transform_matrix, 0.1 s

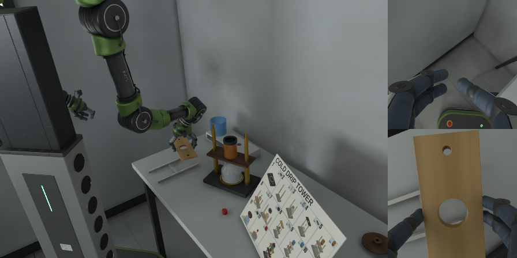R 410 -313 820, 18 11 -98, 51 -86 0, 74, tips 0 -45 145, 12 46 147, -12 46 147. L 420 169 971, 57 0 -82, 0 -100 0, 12, tips 0 15 145, 12 -14 146, -12 -14 147. Base. Camera -920 -766 1690, 84 25 -48, 23 -97 -10
right matrix: 0.842 0.508 0.183 0.410 0.497 -0.861 0.107 -0.313 0.212 0.001 -0.977 0.820; gripper: 0.074; thumb: 0.000 -0.045 0.145; index: 0.012 0.046 0.147; middle: -0.012 0.046 0.147
left matrix: 0.818 0.000 0.575 0.420 0.000 -1.000 0.001 0.169 0.575 -0.001 -0.818 0.971; gripper: 0.012; thumb: 0.000 0.015 0.145; index: 0.012 -0.014 0.146; middle: -0.012 -0.014 0.147
base: 0.000 0.000 0.000

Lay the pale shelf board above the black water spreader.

right matrix: 0.927 0.318 0.200 0.415 0.311 -0.948 0.067 -0.318 0.211 0.000 -0.977 0.854; gripper: 0.059; thumb: 0.000 -0.022 0.142; index: 0.012 0.025 0.145; middle: -0.012 0.026 0.145
left matrix: 0.818 0.000 0.575 0.420 0.000 -1.000 0.001 0.169 0.575 0.000 -0.818 0.971; thumb: 0.000 0.016 0.145; index: 0.012 -0.015 0.147; middle: -0.012 -0.015 0.147
